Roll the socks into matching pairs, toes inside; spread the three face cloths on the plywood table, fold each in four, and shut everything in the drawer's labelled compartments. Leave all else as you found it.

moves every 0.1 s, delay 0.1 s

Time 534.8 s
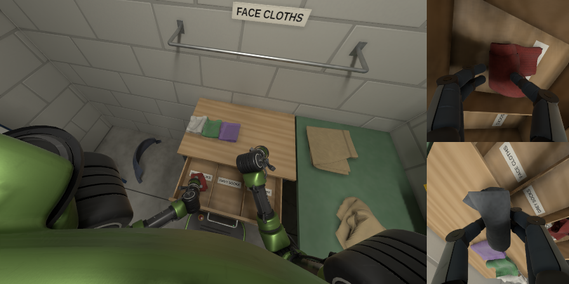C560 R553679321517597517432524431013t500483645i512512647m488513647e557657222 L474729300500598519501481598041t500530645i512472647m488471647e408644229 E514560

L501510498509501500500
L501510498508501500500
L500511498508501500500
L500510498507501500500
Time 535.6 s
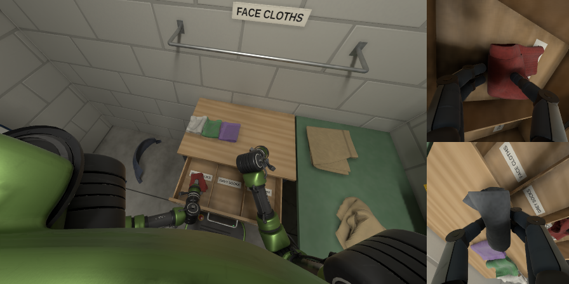C560 R553679321517597517432524431013t500483645i512512647m488513647e557657222 L474735299501593536502464593042t500530645i512472647m488471647e402644242 E514560

hold
hold
Lt500499500
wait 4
L501500500
hold
hold
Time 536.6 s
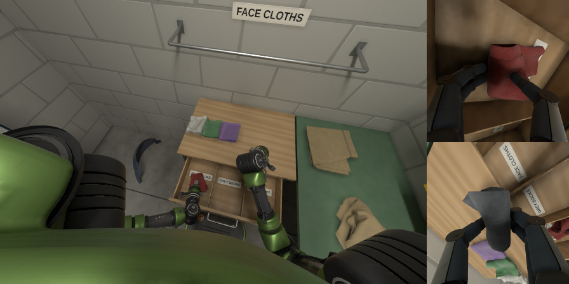C560 R553679321517597517432524431013t500483645i512512647m488513647e557657222 L474735299501593536502464593041t500530645i512472647m488471647e403644243 E514560

L500500499
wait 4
L500500500i500501500m500501500
L500500501t500495500i500505500m500505500
L500501502
L501501502t500495500i500505500m500505500
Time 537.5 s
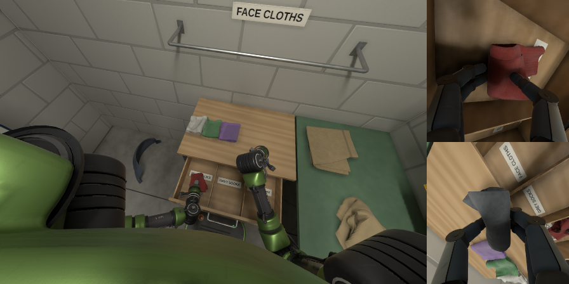C560 R553679321517597517432524431013t500483645i512512647m488513647e557657222 L474735299501593536502464593040t500529645i512473647m488472647e403644243 E514560

L501501503t500495500i500505500m500505500
L500500503t500495500i500505500m500505500
L500500503t500495500i500505500m500505500
L500500502t500495500i500505500m500505500
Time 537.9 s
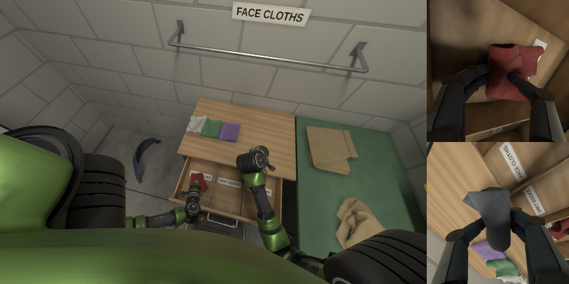C560 R553679321517597517432524431013t500483645i512512647m488513647e557657222 L474736300501593536502464593029t500524646i512478647m488478647e404645241 E514560

L500501502t500494500i500506500m500505500
L500500503t500494500i500506500m500506500
L501500503t500494500i500506500m500506500
L501499504t500493499i500506499m500506499
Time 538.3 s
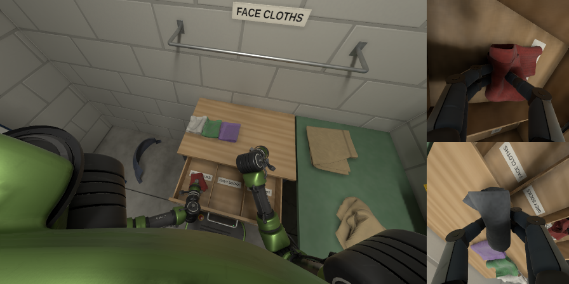C560 R553679321517597517432524431013t500483645i512512647m488513647e557657222 L474736301501593536502464593020t500520646i512483647m488483647e404645240 E514560

Lt500499499i500507499m500506499
L500500503i500507499m500507499
L500500502
Li500506499m500506499
